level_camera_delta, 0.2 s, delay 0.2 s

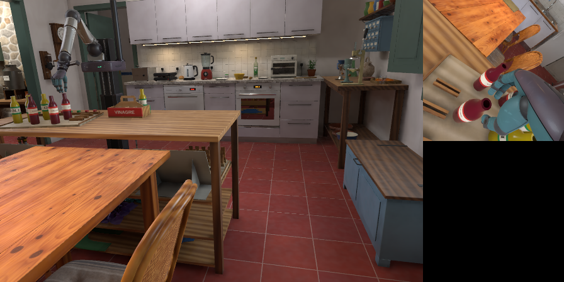R -989 163 1944, 0 100 0, -6 0 -100, 38, tips 15 20 124, 24 73 125, 6 73 125, -10 40 66, -22 39 59. Base. Camera 1190, -1 27 96, 100 4 0

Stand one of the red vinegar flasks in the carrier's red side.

R503517495500500500491t500505500i500495500m500496500r500500500l500500500 B500500500
